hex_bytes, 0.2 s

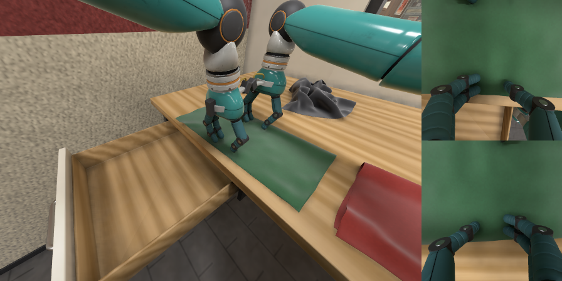R 144 235 378, -8 100 -6, -65 -1 76, 40, tips 0 -29 145, 12 28 147, -12 27 146. L 38 235 278, 10 99 9, 65 0 -76, 39, tips 0 29 145, 12 -28 147, -12 -27 146. Base. Head -8 40. Camera 1053, 0 64 77, 100 0 0

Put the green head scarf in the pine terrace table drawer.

800800800800800800B828008337FF8007CB8018007D1804800800800800800800B838007CB80080083280180082D7FF800800800800800
